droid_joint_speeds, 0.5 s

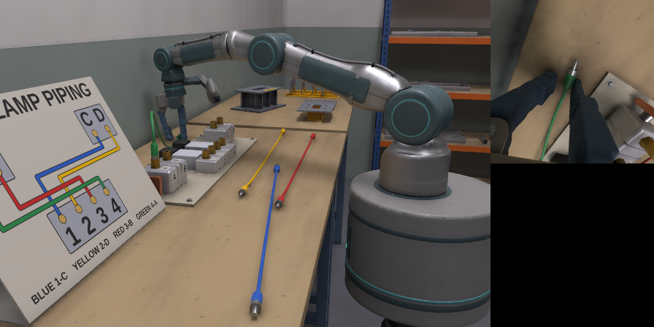R joints 15 68 33 -4 85 -125, 746 -214 12, -10 -4 -99, -93 -34 11, 27. Torso joints 125. Base. Camera 21 1154 374, 33 -90 -28, -94 -35 0

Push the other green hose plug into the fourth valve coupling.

[0.00, 0.00, 0.00, 0.00, 0.00, 0.00, 1.00, 0.000, 0.000, 0.000, 0.000]
